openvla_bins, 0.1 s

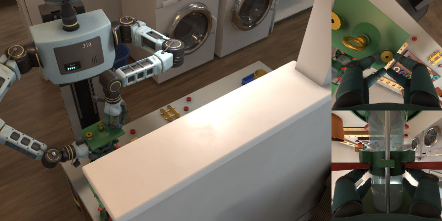R -258 133 1544, 79 -21 57, -57 -58 58, 67, tips 19 -41 130, 19 43 131, -19 39 131, -19 -37 131. L -194 51 1500, 2 70 71, 35 -67 65, 24, tips 19 20 131, 19 -20 131, -19 -8 127, -19 7 127. Base. Camera 1343, -2 -70 -71

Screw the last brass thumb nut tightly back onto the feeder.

128 128 128 128 128 128 120 128 128 128 128 128 128 128 128 128 128 128 128 128 126 130 128 97 97 77 128 129 128 128 128 128 128 125 130 128 133 130 128 128 128
